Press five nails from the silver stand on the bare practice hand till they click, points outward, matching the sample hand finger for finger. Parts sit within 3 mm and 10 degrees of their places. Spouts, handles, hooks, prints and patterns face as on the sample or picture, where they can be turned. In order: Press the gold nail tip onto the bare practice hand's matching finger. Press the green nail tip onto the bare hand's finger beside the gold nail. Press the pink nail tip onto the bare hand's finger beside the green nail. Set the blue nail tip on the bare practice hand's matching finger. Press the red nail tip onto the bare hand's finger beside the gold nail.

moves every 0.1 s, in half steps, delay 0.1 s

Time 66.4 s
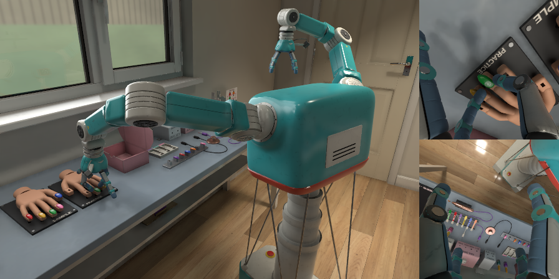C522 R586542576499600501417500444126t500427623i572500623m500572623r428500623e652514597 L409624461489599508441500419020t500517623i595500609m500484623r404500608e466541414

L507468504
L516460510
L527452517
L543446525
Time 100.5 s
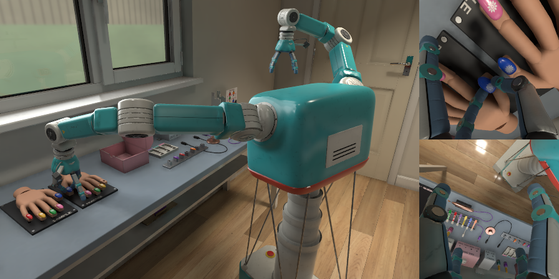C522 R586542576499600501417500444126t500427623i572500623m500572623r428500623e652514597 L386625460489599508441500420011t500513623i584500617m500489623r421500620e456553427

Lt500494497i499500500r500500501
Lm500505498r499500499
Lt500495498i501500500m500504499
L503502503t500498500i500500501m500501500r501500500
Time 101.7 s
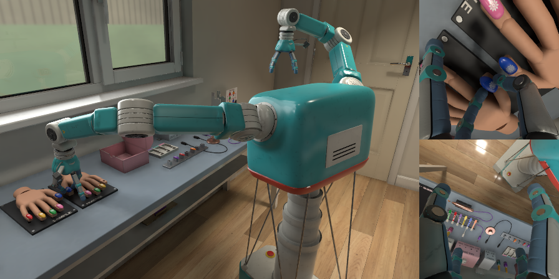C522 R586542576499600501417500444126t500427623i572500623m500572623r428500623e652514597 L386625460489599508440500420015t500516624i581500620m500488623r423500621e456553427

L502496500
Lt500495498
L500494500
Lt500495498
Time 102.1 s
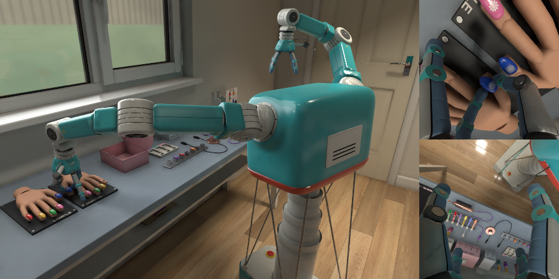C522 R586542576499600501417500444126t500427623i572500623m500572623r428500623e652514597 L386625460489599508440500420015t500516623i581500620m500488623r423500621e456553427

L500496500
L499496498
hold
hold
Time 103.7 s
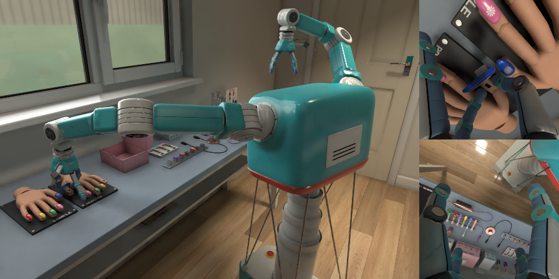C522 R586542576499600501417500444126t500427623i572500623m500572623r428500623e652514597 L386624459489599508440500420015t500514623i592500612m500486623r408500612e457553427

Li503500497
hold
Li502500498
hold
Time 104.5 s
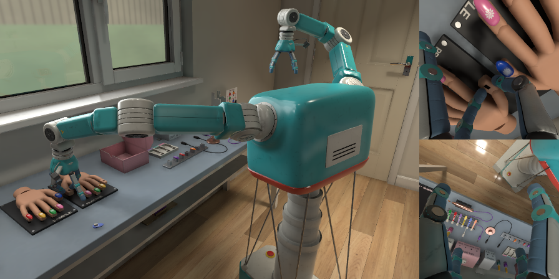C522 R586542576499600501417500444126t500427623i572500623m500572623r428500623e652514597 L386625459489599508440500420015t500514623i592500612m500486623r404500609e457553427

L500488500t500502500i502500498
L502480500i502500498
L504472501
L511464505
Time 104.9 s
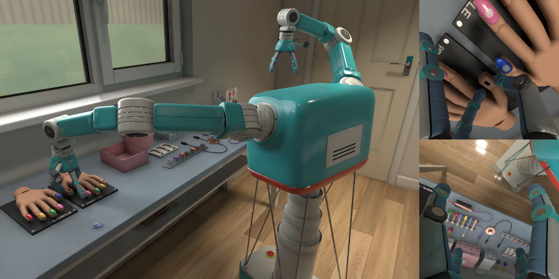C522 R586542576499600501417500444126t500427623i572500623m500572623r428500623e652514597 L386622459489599508440500420019t500516623i590500614m500484623r404500609e457553427

L520460509i504500497
L537458519
L550456531
L567454539i503500497
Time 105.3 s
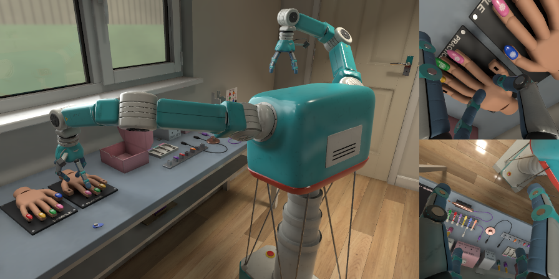C522 R586542576499600501417500444126t500427623i572500623m500572623r428500623e652514597 L392614462489599508440500420019t500516623i592500612m500484623r404500609e459548423

L577454546i503500497
L585458547i503500497
L589460550
L589460550i503500497
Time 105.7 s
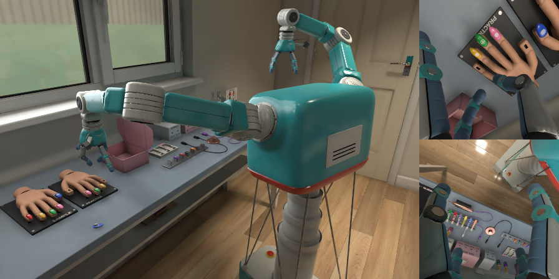C522 R586542576499600501417500444126t500427623i572500623m500572623r428500623e652514597 L409604472488599508440499420019t500516623i593500612m500484623r404500609e465540417

L591460549i503500497
L591464549
L593466549
L593468551
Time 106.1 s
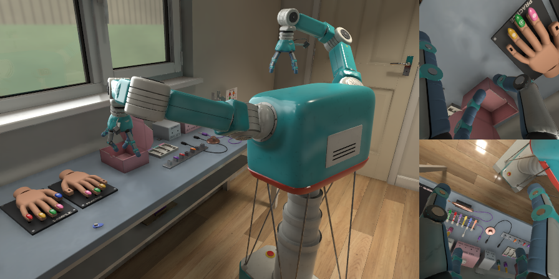C522 R586542576499600501417500444126t500427623i572500623m500572623r428500623e652514597 L429596483488599508440499420019t500516623i592500612m500484623r404500609e468537414

L593470551
L592474553
L590480555
L585488558e469512550
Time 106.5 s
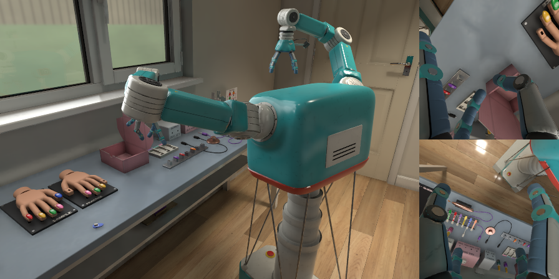C522 R586542576499600501417500444126t500427623i572500623m500572623r428500623e652514597 L449591495488599508440499420019t500516623i592500612m500484623r404500609e465538418

L578496560
L571506563
L563520563
L553534562
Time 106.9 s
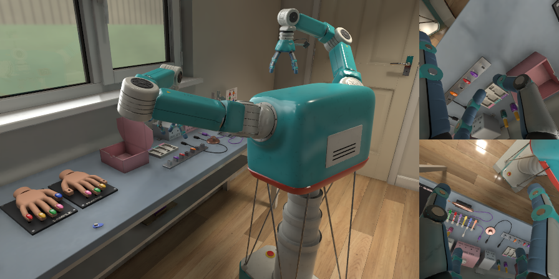C522 R586542576499600501417500444126t500427623i572500623m500572623r428500623e652514597 L466591509488599508440499420019t500516623i592500612m500484623r404500609e458541431

L543546562
L531554561
L521562557
L514566553e493536562
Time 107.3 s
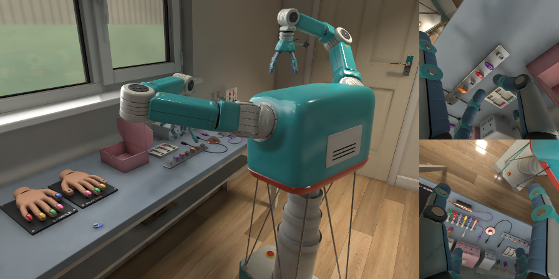C522 R586542576499600501417500444126t500427623i572500623m500572623r428500623e652514597 L474602523488599508440499420019t500516623i592500612m500484623r404500609e452548450

L507564547
L501558537
L497550528
L497536520
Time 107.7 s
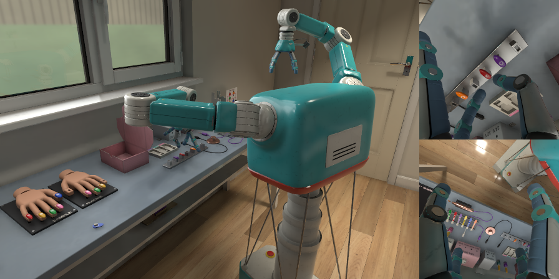C522 R586542576499600501417500444126t500427623i572500623m500572623r428500623e652514597 L475616532489599508440500420019t500516623i592500612m500484623r404500609e451557461

L499522514
L499510506
hold
hold
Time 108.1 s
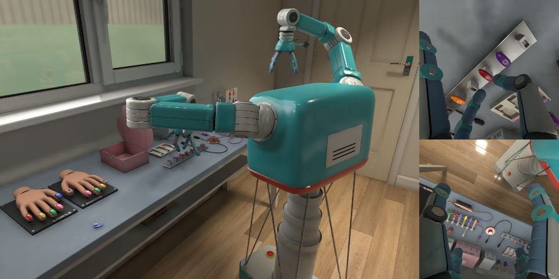C522 R586542576499600501417500444126t500427623i572500623m500572623r428500623e652514597 L475621535489599508440500420019t500516623i592500612m500484623r404500609e451560465

hold
L500498500
L500502500
L500510500
L500518500
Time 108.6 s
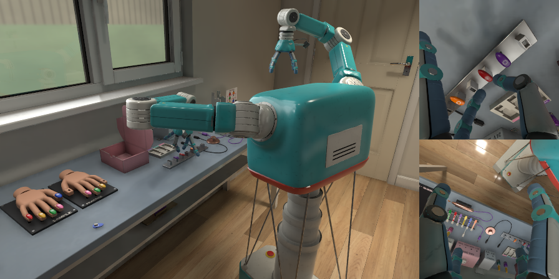C522 R586542576499600501417500444126t500427623i572500623m500572623r428500623e652514597 L475622535489599508440500420019t500516623i592500612m500484623r404500609e451561465

L500520500
L500518498
L500512498
L500506498
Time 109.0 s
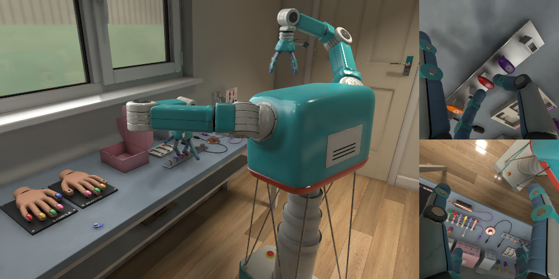C522 R586542576499600501417500444126t500427623i572500623m500572623r428500623e652514597 L475627535489599508440500420019t500516623i592500612m500484623r404500609e451563465

hold
hold
hold
L500498500
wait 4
Lt500495500m500504500
hold
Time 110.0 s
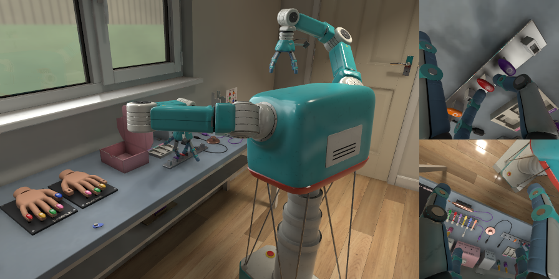C522 R586542576499600501417500444126t500427623i572500623m500572623r428500623e652514597 L474628535489599508440500420019t500516623i592500612m500484623r404500609e451564465

Lt500495500m500504500
Lt500495500m500505500
Lt500495500
Lt500499499m500501499
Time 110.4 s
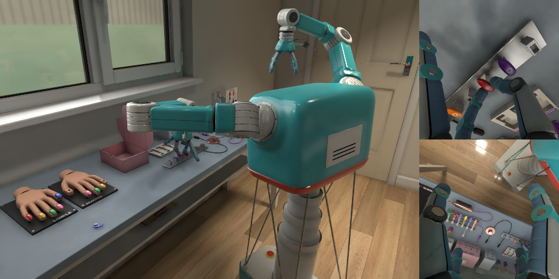C522 R586542576499600501417500444126t500427623i572500623m500572623r428500623e652514597 L474628535489599508440500420009t500511624i592500612m500488623r404500609e451564465

Lt500496497i503500497m500506496r501500501
L502498500i501500500m500507496r503500503
Lt500495498i499500501r505500504
Lt500495498i498500501r505500504
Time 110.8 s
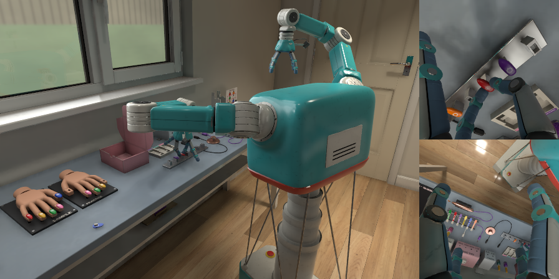C522 R586542576499600501417500444126t500427623i572500623m500572623r428500623e652514597 L474628535489599508440500420007t500510623i592500612m500489622r406500610e451564465

Li497500502r504500503
Li497500502r504500503
Li495500503r504500503
L500496498
L500494498i495500503r503500502
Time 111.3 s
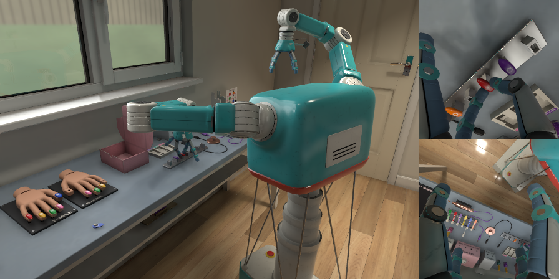C522 R586542576499600501417500444126t500427623i572500623m500572623r428500623e652514597 L474628535489599508440500420007t500510623i588500615m500489622r412500615e451564465

L500488500
L500484500
L500476498
L501462494
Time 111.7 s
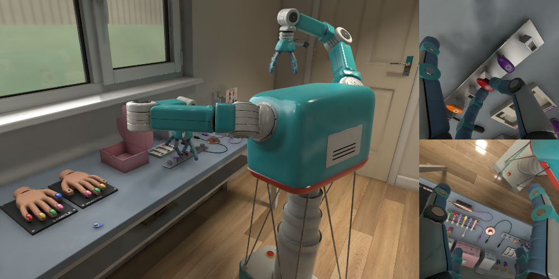C522 R586542576499600501417500444126t500427623i572500623m500572623r428500623e652514597 L474626536489599508440500420007t500510623i584500617m500489623r414500617e451563465

L501448488i499500501r501500501
L499436479
L496430464
L495424452r498500499
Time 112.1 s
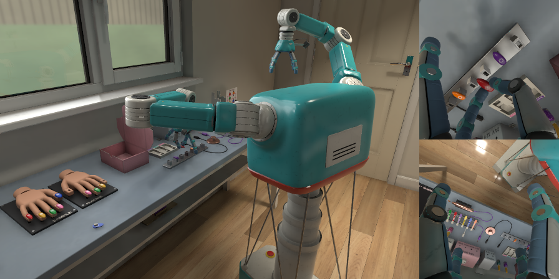C522 R586542576499600500417500444126t500427623i572500623m500572623r428500623e652514597 L474615533489599508440500420007t500510623i583500618m500489623r414500617e451558462

L490422440
L484424432r497500498
L477432426
L469444425
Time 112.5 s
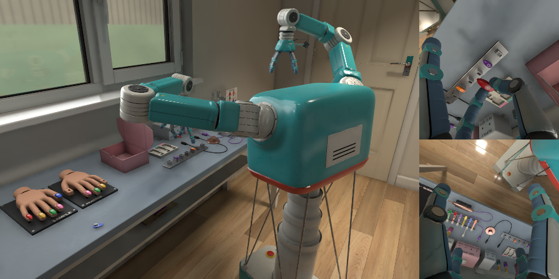C522 R586542576499600500417500444126t500427623i572500623m500572623r428500623e652514597 L472599521488599508440500420007t500510623i583500618m500489623r413500616e453548448

L458458426
L447474430
L438490432
L431504436
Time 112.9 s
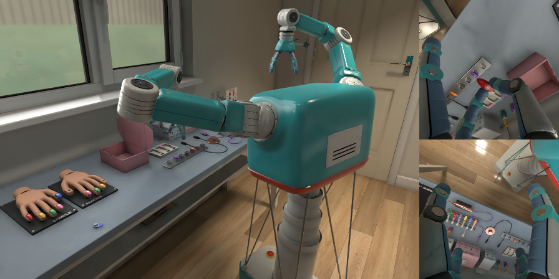C522 R586542576499600500417500444126t500427623i572500623m500572623r428500623e652514597 L463590504488599508440500420007t500510623i583500618m500489623r412500615e459541428

L424516440
L417528443500500500500
L416538449
L414544455
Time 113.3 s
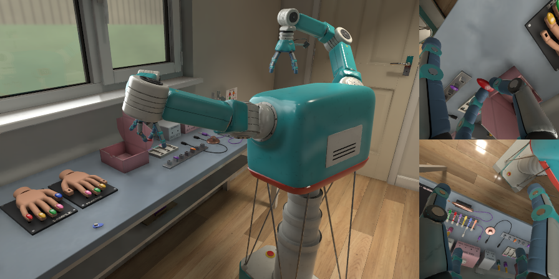C522 R586542576499600500417500444126t500427623i572500623m500572623r428500623e652514597 L446594491489599508440500420007t500510623i583500618m500489623r412500615e467537416

L415548459
L419552462
L424550467
L430548473
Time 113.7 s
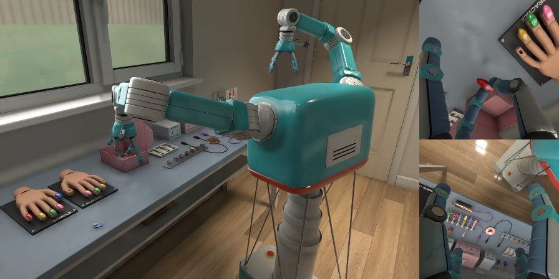C522 R586542576499600501417500444126t500427623i572500623m500572623r428500623e652514597 L427605482489599508440500420007t500510623i583500618m500489623r412500615e467538415

L440542477
L449536481
L462528487
L478518490
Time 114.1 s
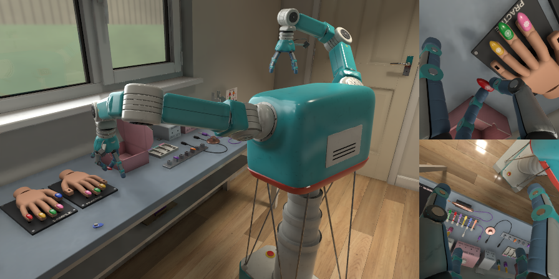C522 R586542576499600501417500444126t500427623i572500623m500572623r428500623e652514597 L414615477489599508440500420007t500510623i583500618m500489623r412500615e463542418

L489508495
hold
hold
hold
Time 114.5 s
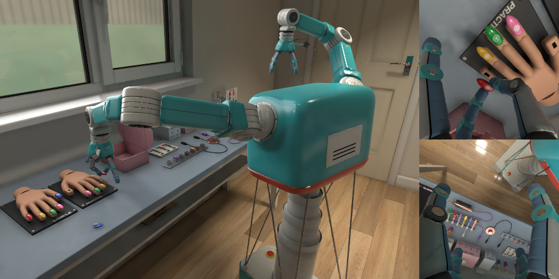C522 R586542576499600501417500444126t500427623i572500623m500572623r428500623e652514597 L410618476489599508440500420007t500510623i583500618m500489623r412500615e462544419

L500498500
L500500500
L500506500
L500512498500502500500
L500514498
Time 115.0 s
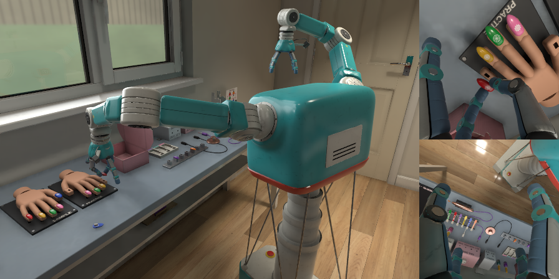C522 R586542576499600501417500444126t500427623i572500623m500572623r428500623e652514597 L410619476489599508440500420007t500510623i583500618m500489623r412500615e462544420

L500516498
L500514500
L500508500
L500502498
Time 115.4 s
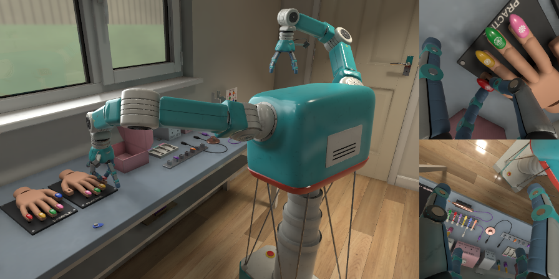C522 R586542576499600501417500444126t500427623i572500623m500572623r428500623e652514597 L410623476489599508440500420007t500510623i583500618m500489623r412500615e461545420

hold
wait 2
L502500499t500493496i499500500m500508496
L502502499i498500501r502500501
L500504498i497500502m500509496
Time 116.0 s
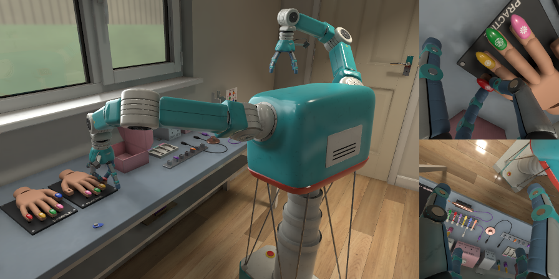C522 R586542576499600501417500444126t500427623i572500623m500572623r428500623e652514597 L410624476489599508440500420007t500509623i582500619m500489623r412500615e461545420

L500504500i495500502r502500502
Li496500502r505500503
hold
Li498500501m500510495
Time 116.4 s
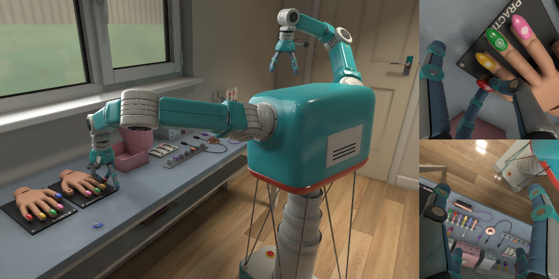C522 R586542576499600501417500444126t500427623i572500623m500572623r428500623e652514597 L410624476489599508440500420007t500509623i578500621m500489623r416500618e461546420

Lr503500502
hold
Lt500495497m500509495r502500501
L500500498m500509496r500500499
Li501500500m500508496r499500499
L501498496i501500499r501500500
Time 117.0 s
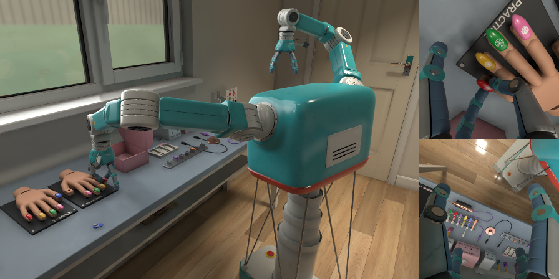C522 R586542576499600501417500444126t500427623i572500623m500572623r428500623e652514597 L410625476489599508440500420007t500509622i576500622m500489623r420500620e461546420

L501496496
L500494498
L500490498
L500488498t500496498i502500499m500509496
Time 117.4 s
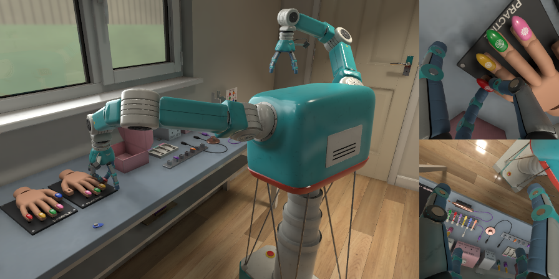C522 R586542576499600501417500444126t500427623i572500623m500572623r428500623e652514597 L410624476489599508440500420007t500509622i577500621m500489623r421500620e461546420

L500492500
hold
L500498500
hold
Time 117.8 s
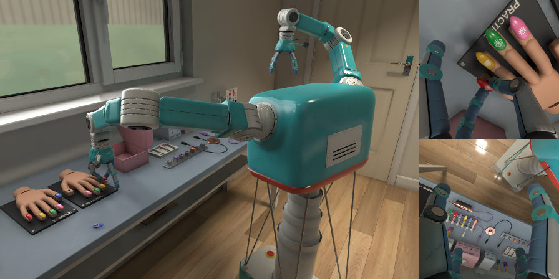C522 R586542576499600501417500444126t500427623i572500623m500572623r428500623e652514597 L410623476489599508440500420007t500509623i578500620m500489623r421500620e461545420

hold
L500498500502500499500
L500500500507502498500
L500500500507502496500
L500498500507502496500
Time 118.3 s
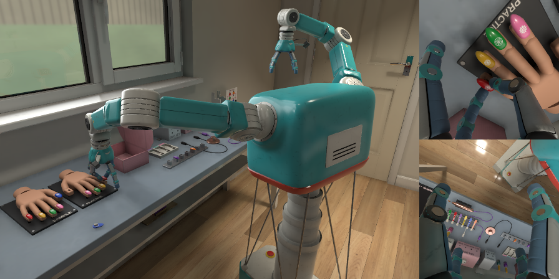C522 R586542576499600501417500444126t500427623i572500623m500572623r428500623e652514597 L410623476490599511439503421007t500509623i578500620m500489623r421500620e461545420

L500498500
hold
hold
hold
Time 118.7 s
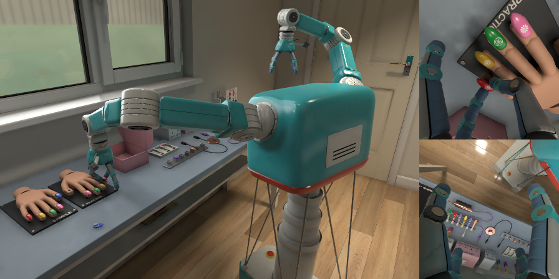C522 R586542576499600501417500444126t500427623i572500623m500572623r428500623e652514597 L410623476492599514438506421007t500509623i578500620m500489623r421500620e462545420

L502500500t500494497m500509495
L502502500i499500501r502500501
L502504499i498500501m500510494
Lm500509495r503500501
L502502499
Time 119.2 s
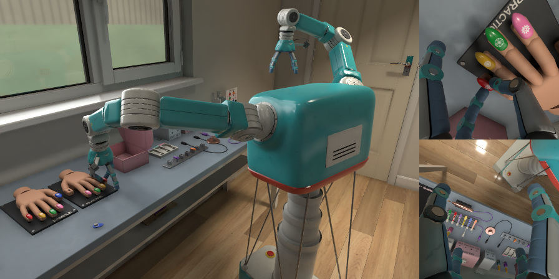C522 R586542576499600501417500444126t500427623i572500623m500572623r428500623e652514597 L410624476492599514439506421005t500509623i577500621m500491622r422500621e462545420

hold
hold
L500502500t500492496m500510495
L500504500t500488494m500515491r499500500
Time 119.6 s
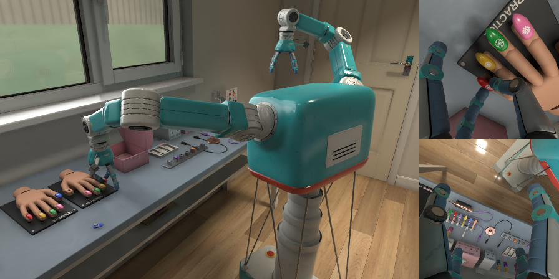C522 R586542576499600501417500444126t500427623i572500623m500572623r428500623e652514597 L410624476492599514439506421005t500509623i576500621m500491622r424500621e462545420

Lt500488493m500516490
L502504500i499500501r500500501
hold
hold
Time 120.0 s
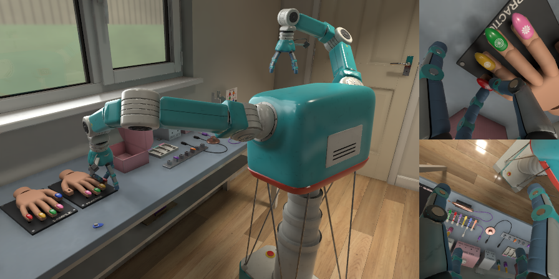C522 R586542576499600501417500444126t500427623i572500623m500572623r428500623e652514597 L410624476492599514439506421004t500509622i576500621m500491622r423500622e461545420

L502508499t500484490m500521486r500500499
L502510499t500483489m500523484r499500499
L502512499r500500499
Lr501500500
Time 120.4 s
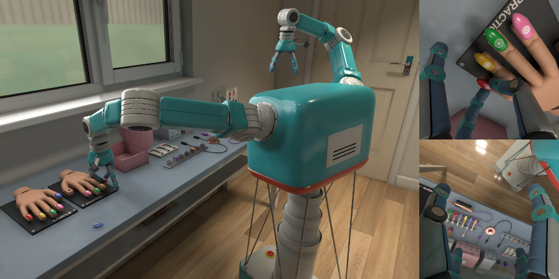C522 R587542576499600501417500444126t500427623i572500623m500572623r428500623e652514597 L410625476492599514439506421004t500508622i576500622m500491621r424500621e461546420

L504512499
hold
hold
L505512497t500480486m500526481
L507514498t500479485m500527480
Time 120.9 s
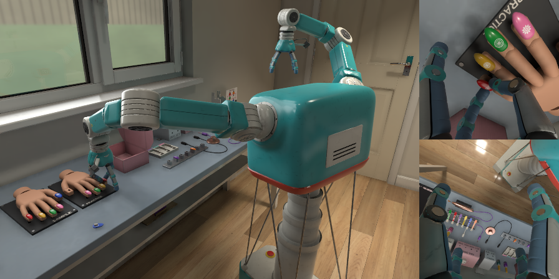C522 R587542576499600501417500444126t500427623i572500623m500572623r428500623e652514597 L410625476492599514439506421004t500509622i576500622m500491621r425500622e461546420

L507516498
Lm500527479
L507516498
hold
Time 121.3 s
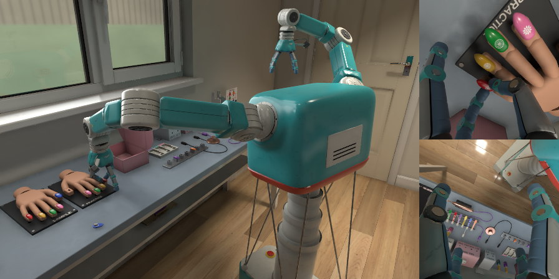C522 R587542576499600501417500444126t500427623i572500623m500572623r428500623e652514597 L410625476491599515439506421004t500508622i576500622m500491621r425500622e461546420

hold
Lt500482488m500524482
L505512497i501500499m500525482r499500500
L503508497t500489493i506500497m500518488r494500498
L502504499t500501499i512500494m500503497r486500493
